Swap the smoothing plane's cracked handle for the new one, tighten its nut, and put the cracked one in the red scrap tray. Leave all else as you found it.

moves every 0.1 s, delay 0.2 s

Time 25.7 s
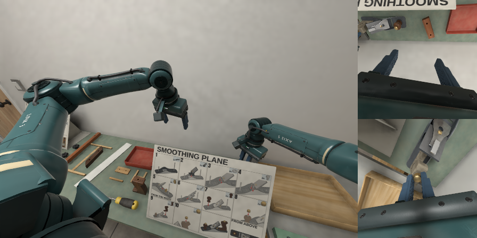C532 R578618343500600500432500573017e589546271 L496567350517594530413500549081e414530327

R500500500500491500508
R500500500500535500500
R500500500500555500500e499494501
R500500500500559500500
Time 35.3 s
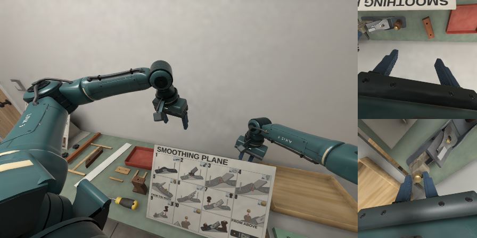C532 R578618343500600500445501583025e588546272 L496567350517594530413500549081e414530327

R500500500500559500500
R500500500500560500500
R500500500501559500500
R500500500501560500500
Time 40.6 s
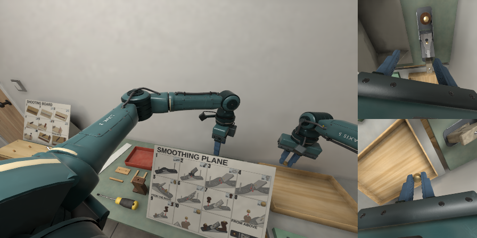C532 R617606333500600500419500559017e604540260 L549595342500600499574501567074e474539334

L549525498510551502497e551512474
L543522499509544501500e539513476
L535516500508535499500e528509481
L524511501506524499500e517506486
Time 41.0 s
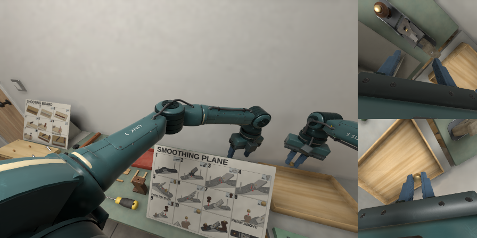C532 R620605332500600500421500561017e605540260 L570605341500599511600500500071e496544324

L515506501504515499500
L507503501502507499500
hold
hold
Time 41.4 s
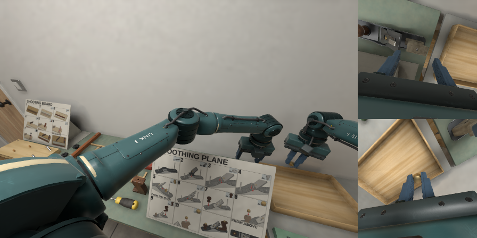C532 R620606332500600500421500561017e605541260 L578610341504599516597500475071e502547319

hold
hold
L499511503501501500500
L498521505
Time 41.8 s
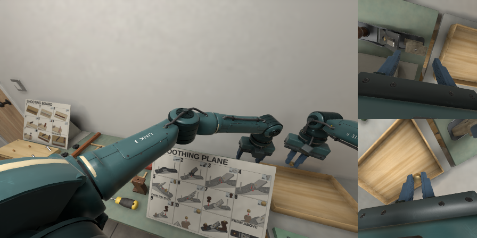C532 R620606332500600500421500561017e605541260 L578609341505599516597500475071e502547319

L498525506
L500523505
L500521503
L500516503
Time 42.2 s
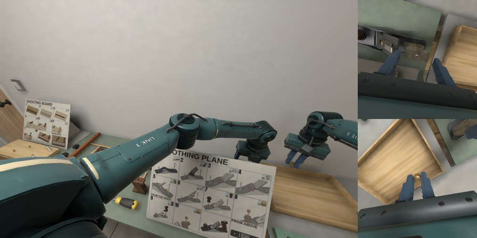C532 R620606332500600500421500561017e605541260 L577619343505598517596500474071e502552318

L500509502
hold
hold
L500499500500500500460
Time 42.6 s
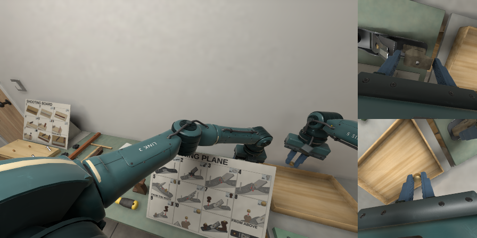C532 R620606332500600500421500561017e605541260 L577624344505598517596500474071e503555316

L500500500500500500460
L500500500500500500460
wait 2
L500500500500500500460
L500500501500500500460
